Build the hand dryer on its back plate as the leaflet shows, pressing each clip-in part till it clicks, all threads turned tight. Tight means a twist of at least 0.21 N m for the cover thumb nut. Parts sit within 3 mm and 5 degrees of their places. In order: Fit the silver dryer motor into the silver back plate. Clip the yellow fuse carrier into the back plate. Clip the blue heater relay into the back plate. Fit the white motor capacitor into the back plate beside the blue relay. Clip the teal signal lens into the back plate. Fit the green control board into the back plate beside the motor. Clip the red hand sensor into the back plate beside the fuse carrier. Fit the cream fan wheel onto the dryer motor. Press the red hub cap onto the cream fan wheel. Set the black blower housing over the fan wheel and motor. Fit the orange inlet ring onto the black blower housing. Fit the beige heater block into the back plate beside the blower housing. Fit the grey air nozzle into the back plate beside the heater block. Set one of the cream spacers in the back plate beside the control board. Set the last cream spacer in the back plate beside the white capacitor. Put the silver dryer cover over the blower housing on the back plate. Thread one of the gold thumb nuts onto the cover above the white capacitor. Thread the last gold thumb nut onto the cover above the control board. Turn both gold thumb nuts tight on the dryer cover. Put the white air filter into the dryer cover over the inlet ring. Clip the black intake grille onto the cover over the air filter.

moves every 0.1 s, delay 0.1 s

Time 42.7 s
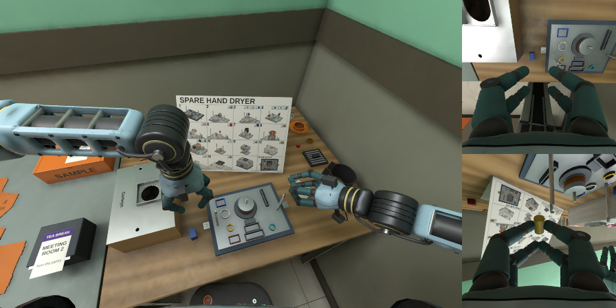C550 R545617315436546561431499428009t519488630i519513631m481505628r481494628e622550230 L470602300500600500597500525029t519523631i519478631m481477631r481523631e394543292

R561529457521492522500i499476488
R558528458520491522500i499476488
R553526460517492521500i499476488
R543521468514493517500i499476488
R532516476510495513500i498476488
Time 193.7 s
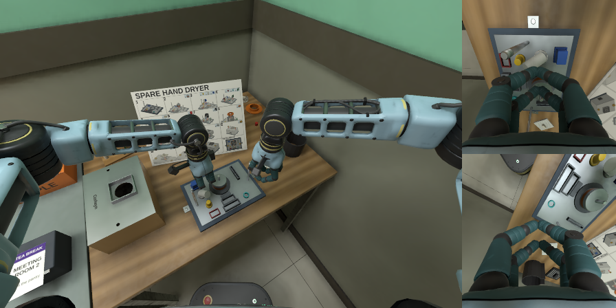C551 R520619329500600500414500551000t519492630i519505630m481506630r481493630e586544296 L472634332502600496451505587000t518501630i519492630m481495631r481505630e406558299

Lt501479486m500534474r500467474
Lt501485490i500527483m500526482r500474482
L500504499t500491494i500519490m500517489r500483489
L500511500t500498498i500509496m500508495r500492495
L500515500t500502500i500502499m500501498r500499498
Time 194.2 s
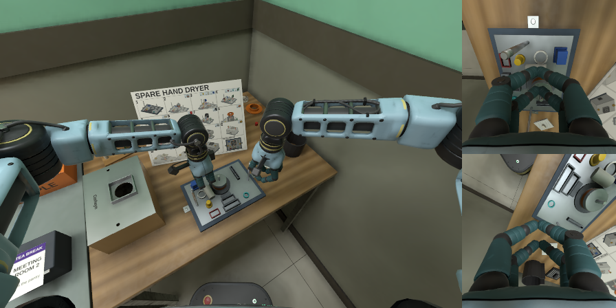C551 R520619329500600500414500551000t519492630i519505630m481506630r481493630e586544296 L472634332502600496451505587000t518503630i519492630m481495630r481505630e407558299

L500516499i500501499m500501499r500499499
L500514499m500501499r500499499
L500512498
L500511499
L500510499i500502499m500502499r500498499
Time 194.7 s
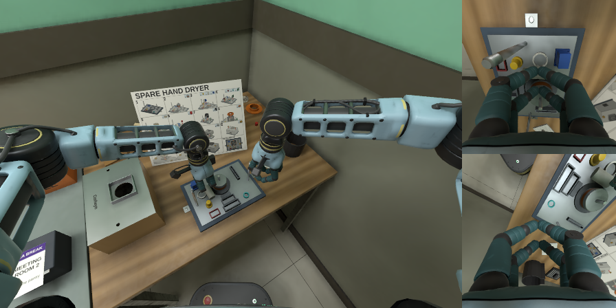C551 R520619329500600500414500551000t519492630i519505630m481506630r481493630e586544296 L472640332502600496451505587000t519505630i519491630m481493630r481507630e408561299

Ri500497499 L500508499
L500506499
Li500503499
Lm500503499r500497499
L500497499
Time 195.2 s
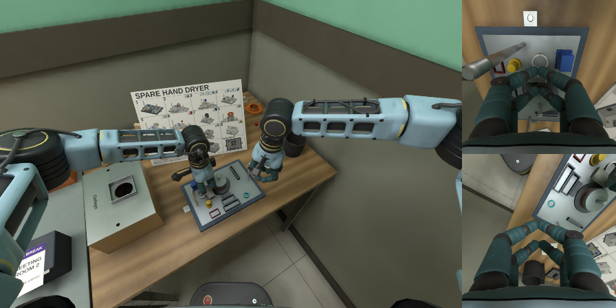C551 R520619329500600500414500551000t519492630i519505631m481506630r481493630e586544296 L472643332502600496451505587000t519505630i519492630m481493630r481507630e408562299

L500491499t500498499
L500485499
L500482499
L500480498t500498500
L500478499
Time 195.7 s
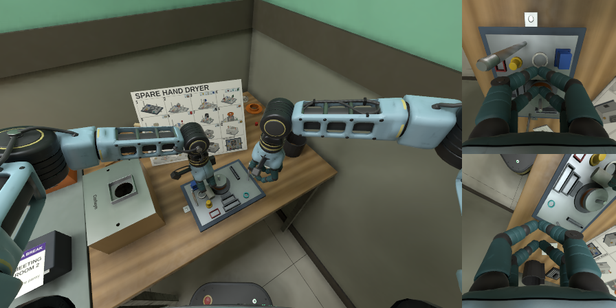C551 R520619329500600500414500551000t519492630i519505631m481506630r481493630e586544296 L472639332502600496451505587000t519505630i519492630m481493630r481507630e407560299

L500482499
L500488499
hold
hold
hold
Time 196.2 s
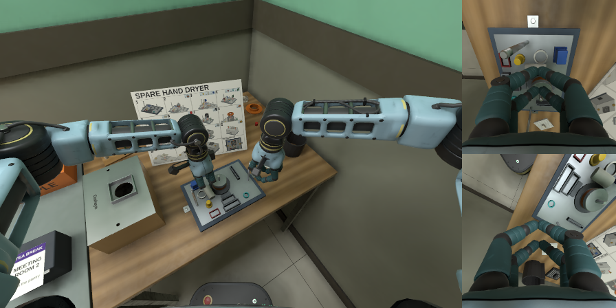C551 R520619329500600500414500551000t519492630i519505631m481506630r481493630e586544296 L472633332502600496451505587000t519505630i519491630m481493630r481507630e406558299

L500507499500500501500i500504499
L500514498
L500518498
Ri500496498 L500516498m500504499
L500514499r500496499
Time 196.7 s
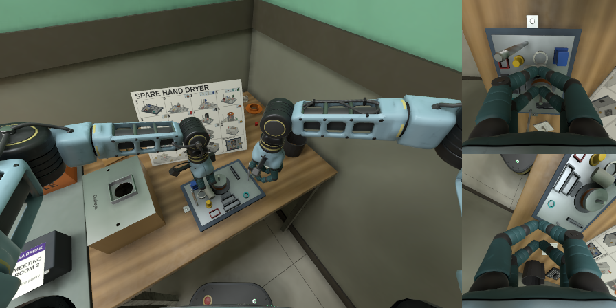C551 R520619329500600500414500551000t519492630i519505631m481506630r481493630e586544296 L472637332501600496451504587000t519505630i519492630m481493630r481507630e408560299

L499512499
Rm500498499 L500511499
L500510499
L500509499
hold
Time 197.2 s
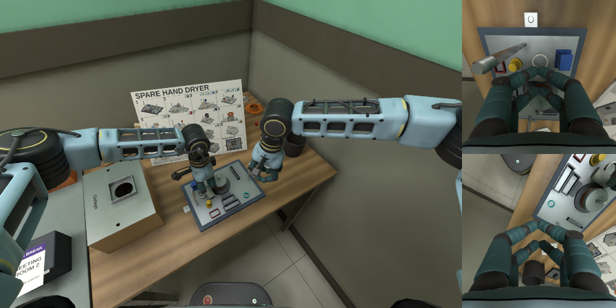C551 R520619329500600500414500551000t519492630i519505630m481507630r481493630e586544296 L472642332501600496451504587000t519505630i519492630m481494630r481507630e408562299

L499503499
L500500499
Rm500497499 L500494499
L500488499e499491501
L500483499
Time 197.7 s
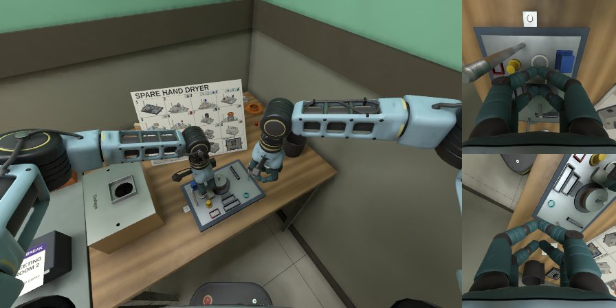C551 R520619329500600500414500551000t519492630i519505630m481507630r481494630e586544296 L472643332501600496451504587000t519505630i519492630m481494630r481507630e408562299

L500481498
Ri500497499 L500479498
L500478499
L500483499
hold
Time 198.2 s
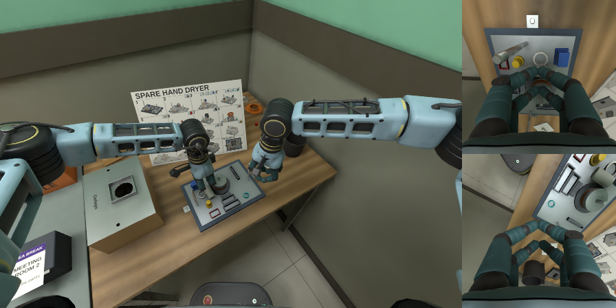C551 R520619329500600500414500551000t519492630i519505631m481507630r481493630e586544296 L472635332501600496451504587000t519505630i519492630m481494630r481507630e407558299

hold
Lr500497499
hold
hold
Rt500499500i500500499m500500499r500500499 L493489499502500501500
R498500499499501501500t500486502i500514502m500514502r500486502 L485479498503500502500
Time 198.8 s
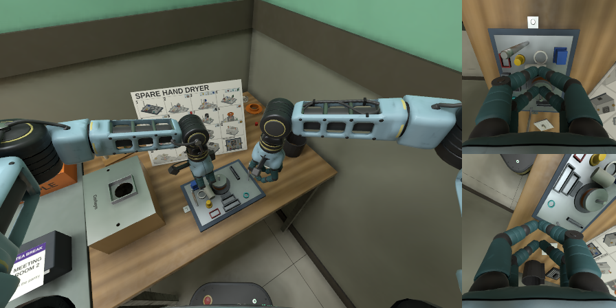C551 R520619329500600500414500551000t519492630i519505631m481507630r481493630e586544296 L472633332501600496451504587000t519505630i519492630m481494630r481507631e406557299

R486503499495504503500t500473501i500529501m500529501r500471501 L471470497504500502500
R470508500489507507500t500472501i500532501m500531501r500469501 L458468496
R451514500483512512500t500482499i500523499m500522499 L445473496501500500500
R437518501478516516500i500511499m500510499r500489499 L437480496
R428521501476519519500r500496499e455539514 L436485496
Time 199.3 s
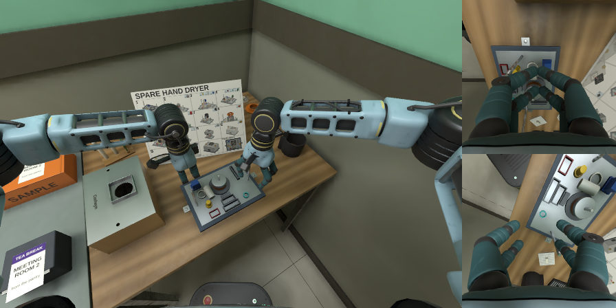C551 R508622329489598485420500560059t519462631i519537632m481538631r481462631e578550300 L455622332500600500451500587000t519505630i519492630m481494630r481507631e393552291

R425522501476519522500r500499500e455542509 L440489495
R428524500478519523500t500501500r500501500e457544504 L451491496
R434524500481518523500m500499500e460543500 L464493496500500500500
R447522499485515519500i500499500e467539496 L479495497
R461519499489511515500e475531494
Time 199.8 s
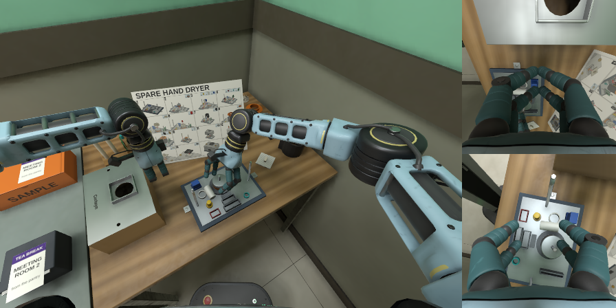C551 R480631329457583464437501577059t519462631i519538631m481538631r481462631e561566302 L437619330501600500451501587000t519505630i519492630m481494630r481507631e382550279

R477512499494507509500m500499500r500501500 L497499499
hold
R497502499500502502500 Lt500498499
hold
hold
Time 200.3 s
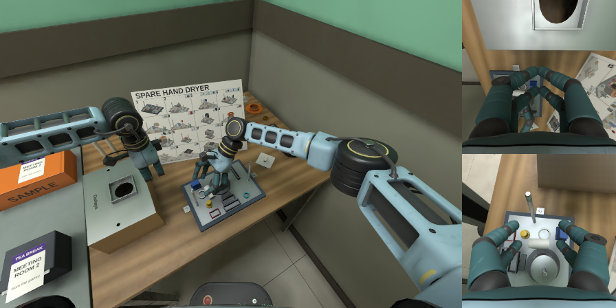C551 R473634329448577462442500581059t519462631i519537632m481538631r481462631e558571301 L436619330501600500451501587000t519505630i519492630m481494630r481507631e381550278

hold
hold
hold
R502499499 L502498499
hold
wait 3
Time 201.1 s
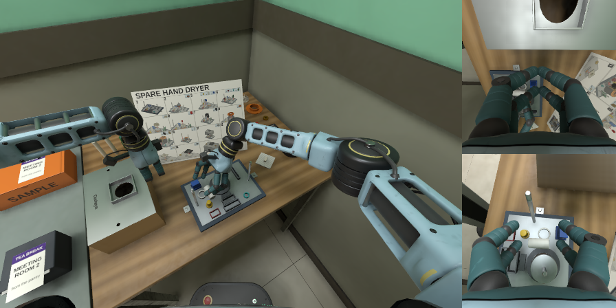C551 R474634330448577463442500581059t519462631i519537632m481538631r481462631e558571301 L436619330501600500451501587000t519505630i519492630m481494630r481507631e381550278

R501508498
R500517497
R500525497
R500528497
R501526498
R501522497500499501500
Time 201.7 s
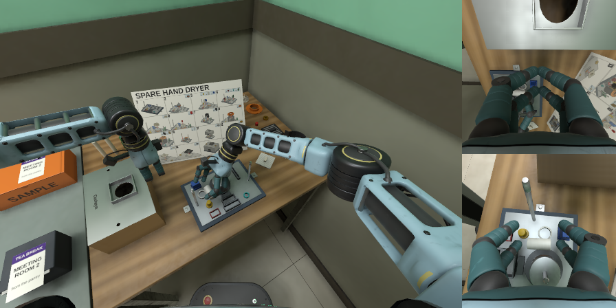C551 R473642329448577463442500581059t519462631i519537632m481538631r481462631e555576300 L436619330501600500451501587000t519505630i519492630m481494630r481507631e381550278

R501514498
R501508498
hold
hold
hold
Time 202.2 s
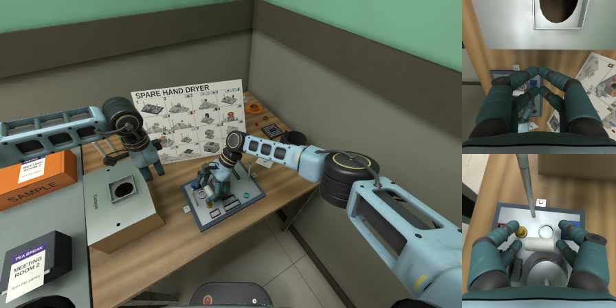C551 R473647329448576462441500581059t519462631i519537632m481538631r481462631e553578299 L436619330501600500451501587000t519505630i519492630m481494630r481507631e381550278

hold
Rt500512500i500488500m500488500r500512500
hold
Rt500512500i500488500m500488500r500512500
Rt500512500i500487500m500500499r500499500
Rt500501500i500496499m500494499r500506499
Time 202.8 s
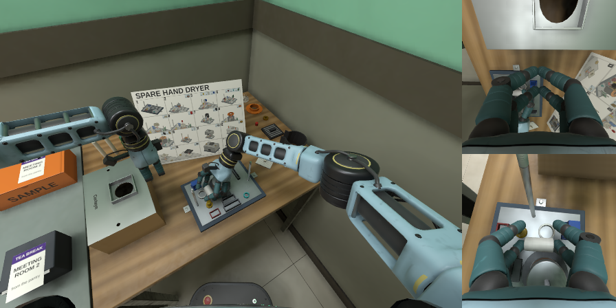C551 R473647329448576462441500581034t519475631i519526632m481531632r481469632e553578299 L436619331501600500451501587000t519505630i519492630m481494630r481507631e381550278

Rt500504498i500491496m500485496r500515496
Rt500508496i500484493m500476493r500525493
Rt500512494i500480491m500471490r500529490
Rt500509497i500485494
Ri500493497m500472491r500528491
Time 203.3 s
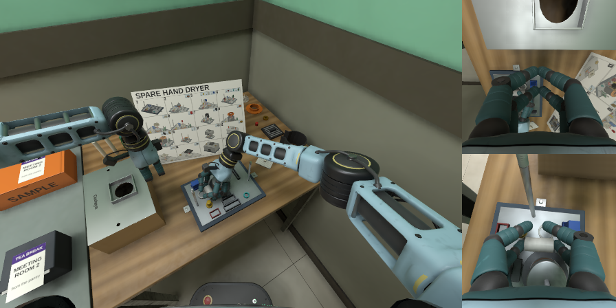C551 R473647329448576462441500581003t519487627i519506625m481530631r481470631e553578299 L436619330501600500451501587000t519505630i519492630m481494630r481507631e381550278

Rt500501500i500499500
hold
hold
hold
hold
hold
hold
Lr500496498
hold
hold
Li500503499
hold
hold
hold
hold
Lr500497499
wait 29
R501497499
R501490499
R501482499
R501475499e508486505
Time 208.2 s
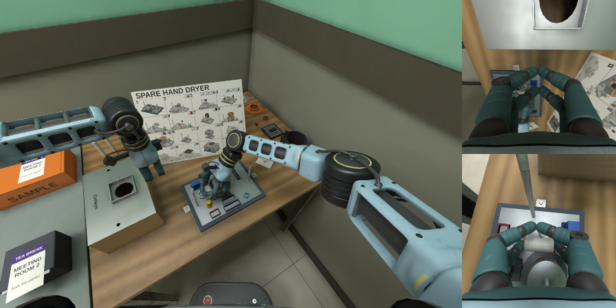C551 R473645329448576462441500581000t519489626i519504624m481530631r481470631e554577299 L436619330501600500451501587000t519505630i519492630m481494630r481507630e381550278

R501472498
R501473498
R501476498
R501483499
hold
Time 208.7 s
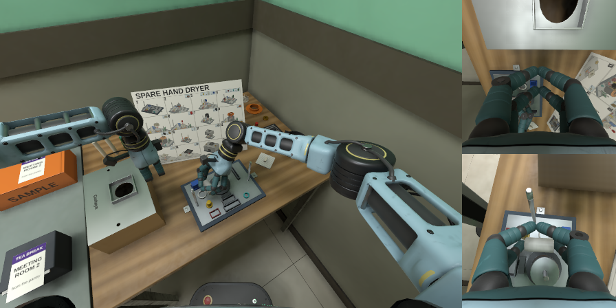C551 R473635329448576462441500581000t519489626i519504624m481530631r481470631e558572301 L436619330501600500451501587000t519505630i519492630m481494630r481507630e381550278

hold
hold
hold
hold
hold
Li500504498
hold
hold
Li500504499
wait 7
R511490501501494498500
R523480503502486496500
R541472507505473494500
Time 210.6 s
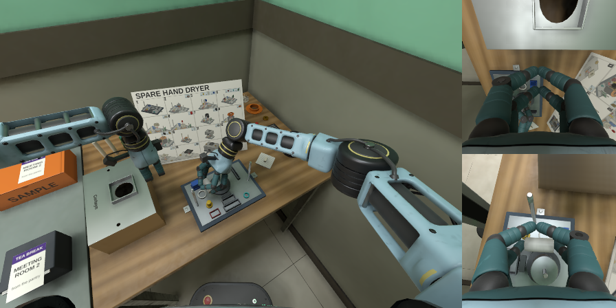C551 R475633329449577461439500579000t519489626i519504624m481530631r481470631e558570301 L436619330501600500451501587000t519505630i519492631m481494630r481507630e381550278

R556470510507463493500
R567469512510455493500e498471507 Li500503498
R572469512511452494500e504470506
R575469512512450495500e511469505
R575472511512451496500e521472501 Li500503499
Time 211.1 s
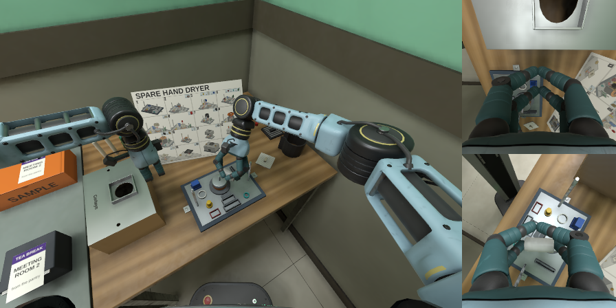C551 R498622333479585452408499538000t519489626i519504624m481530631r481470631e561559303 L436619330501600500451501587000t519505630i519492630m481494630r481507630e381550278

R570484510512454497500e524478499
R565499509511457498500
R562519508510459500500
R561536508510460501500
R561548508510460502500
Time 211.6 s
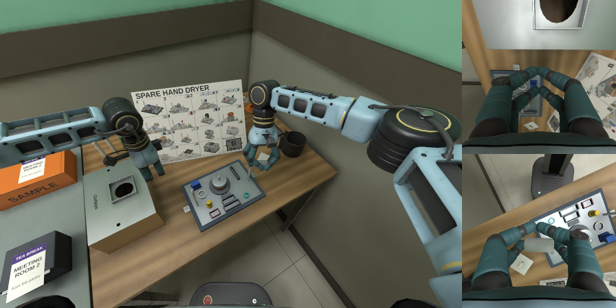C551 R524621338507593463402499479000t519489626i519504624m481530631r481470631e572555302 L436619330501600500451501587000t519505630i519492630m481494630r481507630e381550278

R561552508510461504500
R559552507509462505500e533513486
R554549506508465505500e529512486
R542542505506472504500
R529533503504481503500
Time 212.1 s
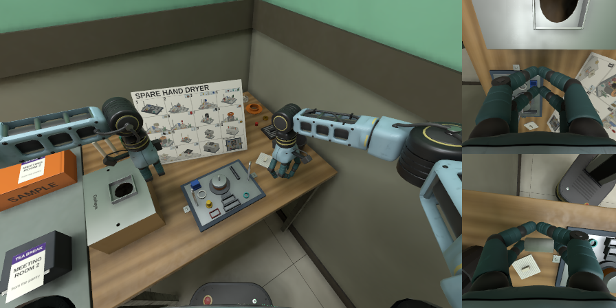C551 R547641342516597481425499433000t519489626i519504624m481530631r481470631e585560296 L436619330500600500451501587000t519505630i519492630m481494630r481507630e381550278

R517521501 L500500499
R508511500502495501500
hold
hold
R500500498500500500500
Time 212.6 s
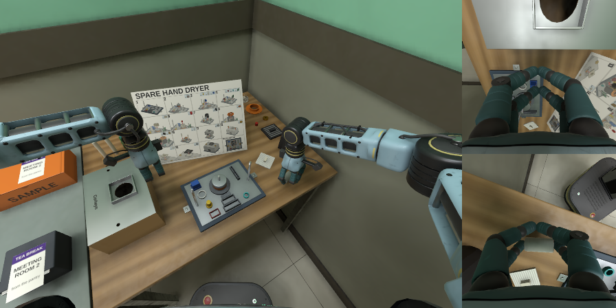C551 R553648343516598486435500424000t519489626i519504624m481530631r481470631e587562295 L436619330500600500451501587000t519505630i519492630m481494630r481507630e381550278

hold
Li500504498
R500499499
R500500499
R500502499 Li500504499
R500504499
R500506499
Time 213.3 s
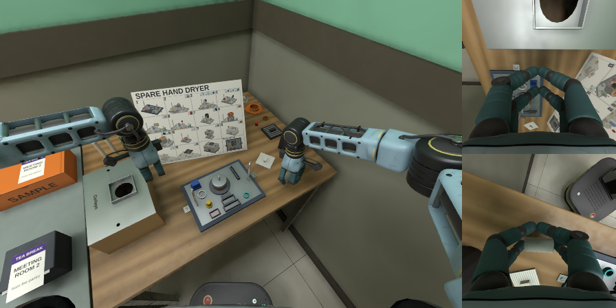C551 R553649343516598486435500424000t519489626i519504624m481530631r481470631e587563295 L436619330500600500451501587000t519505630i519492630m481494630r481507630e381550278

R500507499
R501507499
R501507499
R501507499
R500507499
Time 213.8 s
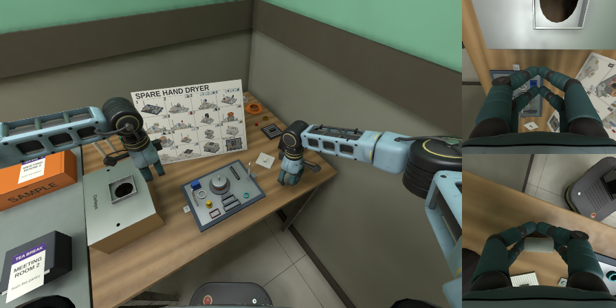C551 R553651343516598486435500424000t519489626i519504624m481530631r481470631e586564295 L436619330500600500451501587000t519505630i519492631m481494630r481507630e381550278

R500507499
R500506499
R500499499
hold
hold
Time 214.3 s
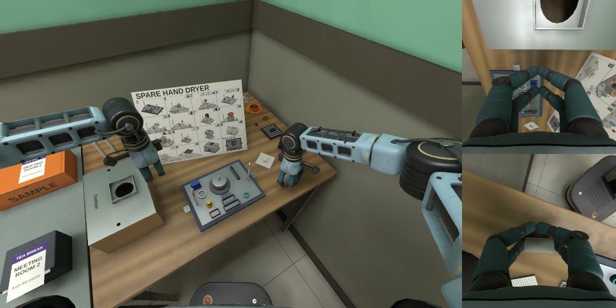C550 R553653343516598486435500424000t519489626i519504624m481530631r481470631e585565296 L436619331500600500451501587000t519505630i519492631m481494630r481507630e381550279

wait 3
Li500503498
hold
hold
Li500503499
Rt500499501i500501501m500473492r500526492
Rt500491503i500511504m500483496r500516496
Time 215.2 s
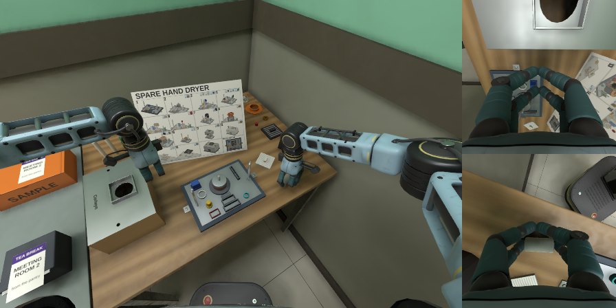C551 R553653343516598486435500424000t519489626i519504624m481530631r481470631e585565295 L436619331500600500451501587000t519505630i519491630m481494630r481507630e381550278

Rt500479505i500526507m500499500r500500499
Rt500474504i500533506m500508500r500491500
Rm500509500r500490501
Rt500490500i500516501m500509500r500491501
Rm500504500r500496500
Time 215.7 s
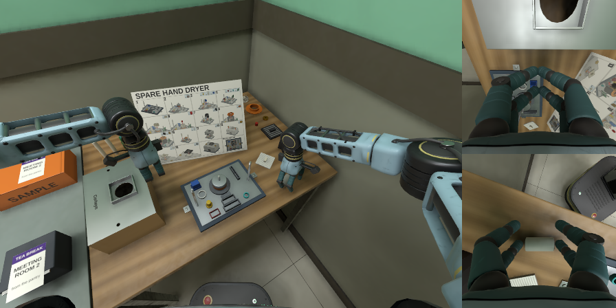C551 R553653343516598486435500424058t519462631i519536631m481538631r481461631e585565295 L436619331500600500451501587000t519505630i519492630m481494630r481507630e381550278

hold
Rr500501500
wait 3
R500499499
R500498499
R500495499500502500500
R501486500501507501500
R501479501502515501500 Li500504498
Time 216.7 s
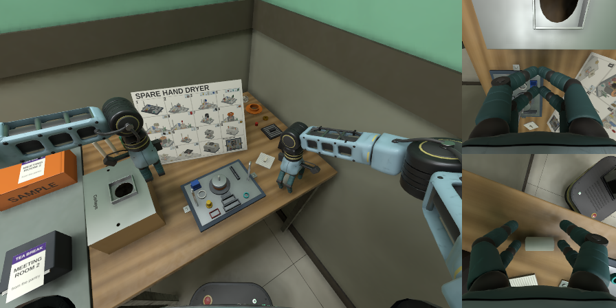C551 R553652343516598486434500425062t519461631i519539631m481540631r481461631e586564295 L436619330500600500451501587000t519505630i519492630m481494630r481507630e381550278

R501478502503526502500 Li500504498
R501483503504537503500 Li500504498
R501489505505545503500 Li500504499r500496498
R501493506506550503500e509498495
R500495506507551502500e508497496
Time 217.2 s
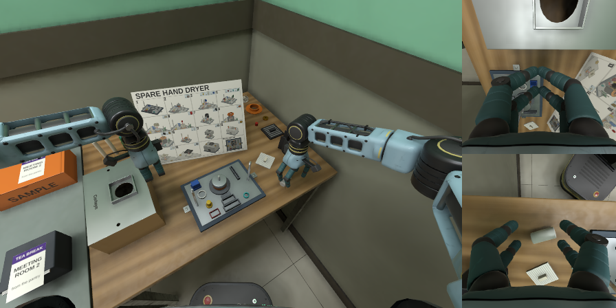C551 R553645345507599486409501459062t519461631i519539631m481540631r481461631e590562293 L436619331500600500451501587000t519505630i519492630m481494630r481507630e381550278

R500496506507552501500
R500496505507552501500
R500497505507552500500
R500497505507550499500
R500497505506546498500
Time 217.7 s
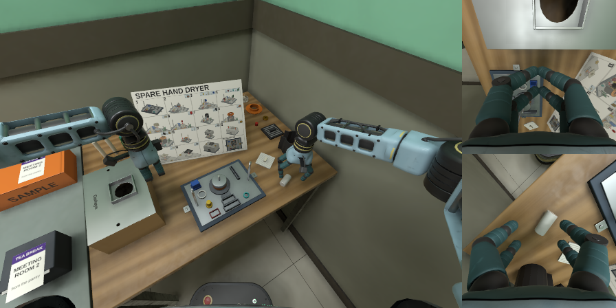C551 R553644347498600494404500528062t519461631i519539631m481540631r481461631e594562291 L436619331500600500451501587000t519505630i519492630m481494630r481507630e381550278

R500497503505537498500e501497500
R500498502503527498500 Lr500497499
R499498501502516499500 Li500503499
hold
R500499499
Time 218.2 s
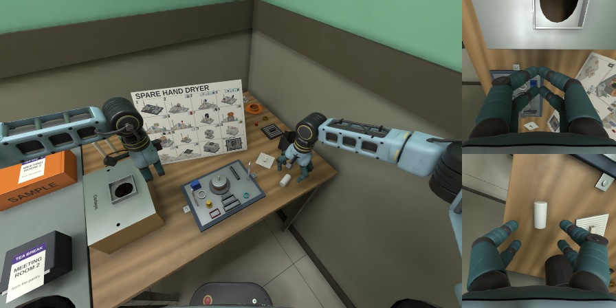C551 R553643349500600500425500566062t519461631i519539631m481540631r481461631e594561290 L436619331500600500451501587000t519505630i519492631m481494630r481507630e381550278

hold
hold
Rt500508500i500492500m500492500r500508500
Rt500507499i500490499m500490499r500510499
Rt500501500i500499500m500499500r500501500
Rt500505500i500495500m500495500r500505500
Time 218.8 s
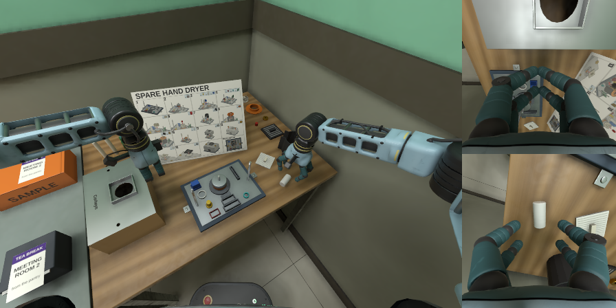C551 R553643349500600500426500567049t519467631i519533631m481533631r481467631e594561290 L436619331500600500451501587000t519505630i519492631m481494630r481507630e381550278

Rt500509499i500486498m500486498r500514498
Rt500527492i500460485m500460485r500540485
Rt500502500i500497500m500497500r500503500
Rt500494502i500509502m500509502r500491502
hold
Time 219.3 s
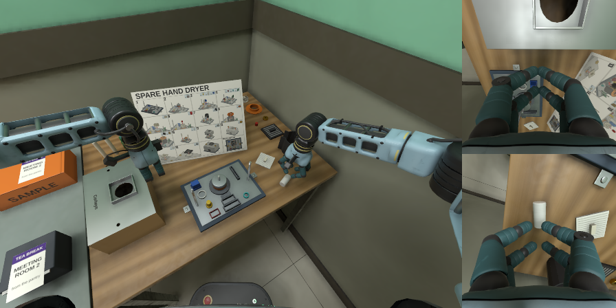C551 R553643349500600500426500567016t519480629i519513627m481513627r481487627e594561290 L436619331500600500451501587000t519505630i519492631m481494630r481507630e381550278

Rr500489502
hold
hold
hold
hold
R499507499i500501500
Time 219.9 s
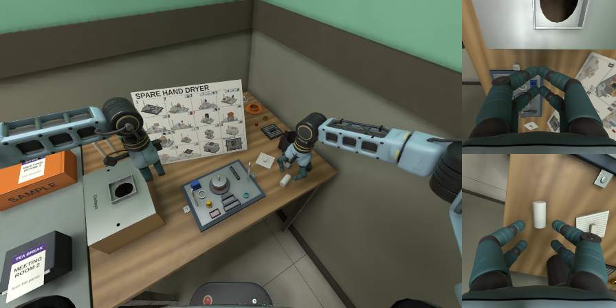C551 R553643349500600500426500567039t519472631i519528631m481528631r481472631e594561290 L436619331500600500451501587000t519505630i519492631m481494630r481507630e381550278

R499515499
R498522499500499500500
R499524499
R499524499
R500520499
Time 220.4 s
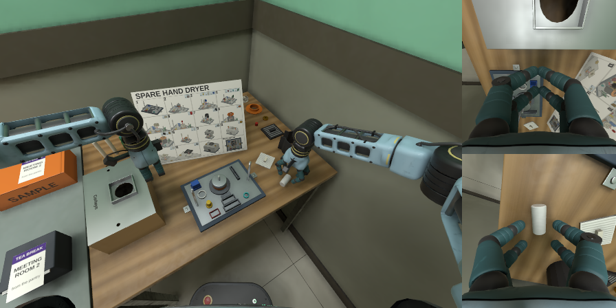C551 R552651349500600500425500566040t519472631i519528631m481528631r481472631e592565291 L436619331500600500451501587000t519505630i519492631m481494630r481507630e381550278

R500514498
hold
hold
hold
hold
hold
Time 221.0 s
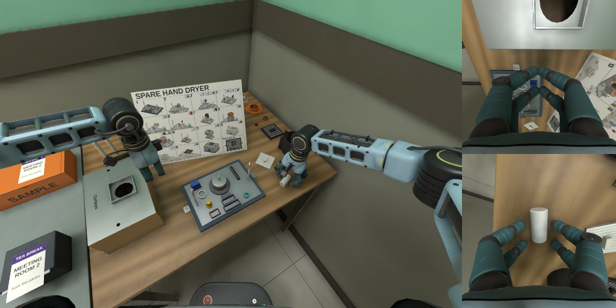C551 R552655349500600500425500566040t519472631i519528631m481528631r481472631e591567291 L436619331500600500451501587000t519505630i519492631m481494630r481507630e381550278

hold
Rt500512500i500489500m500489500r500512500
Rm500488500
Rt500513500i500488500m500488500r500512500
Rt500506500i500490500m500490500r500507500
Rt500500499i500501500m500495500r500505500
Rt500502499i500498499
